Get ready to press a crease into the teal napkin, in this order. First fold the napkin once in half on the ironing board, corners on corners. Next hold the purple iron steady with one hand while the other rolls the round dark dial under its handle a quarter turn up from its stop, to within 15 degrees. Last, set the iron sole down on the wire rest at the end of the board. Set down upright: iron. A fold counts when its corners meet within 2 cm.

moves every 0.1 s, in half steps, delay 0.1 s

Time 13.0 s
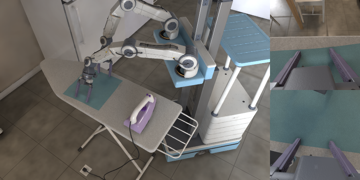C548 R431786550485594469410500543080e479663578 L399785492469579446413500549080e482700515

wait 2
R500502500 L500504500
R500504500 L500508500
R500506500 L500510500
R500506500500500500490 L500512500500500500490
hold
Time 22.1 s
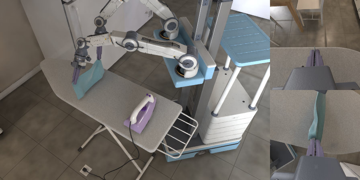C548 R426752553485594469410500543002e492647583 L394752496470579447413500549002e484690516

hold
hold
hold
hold
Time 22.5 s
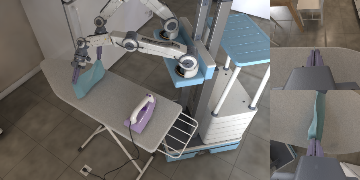C548 R426752553485594469410500543002e492647583 L394752496470579447413500549002e484690516

hold
hold
hold
hold
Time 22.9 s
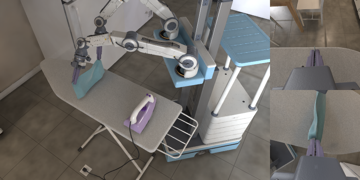C548 R426752553485594469410500543002e492647583 L394752496470579447413500549002e484690516

hold
hold
hold
hold
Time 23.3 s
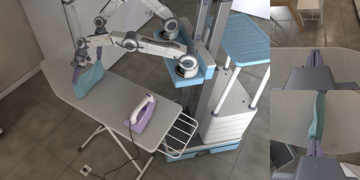C548 R426752553485594469410500543002e492647583 L394752496470579447413500549002e484690516

hold
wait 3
R503500497 L504500498
R522502487 L518506489499500502500
R543506474 L535514477
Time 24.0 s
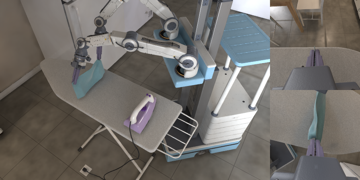C548 R426752553485594469410500543002e492647583 L394752496470579447413500549002e484690516

R566514462499500502500 L554522467
R576522454 L566532462
R580534452499500502500 L570540460
R578542454 L569548462
